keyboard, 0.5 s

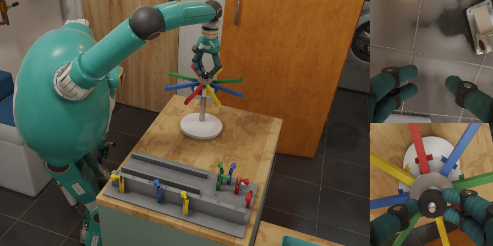R 111 678 1277, 0 100 1, -78 0 63, 23, tips 0 -21 145, 12 19 146, -12 19 147. L -399 1457 1661, -6 100 -8, -17 -8 -98, 30, tips 0 24 146, 12 -23 147, -12 -23 147. Base. Camera 1829, 3 58 81, 100 -5 0

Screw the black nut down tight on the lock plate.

R> a1 e58 x15 thumb 0 2 -1
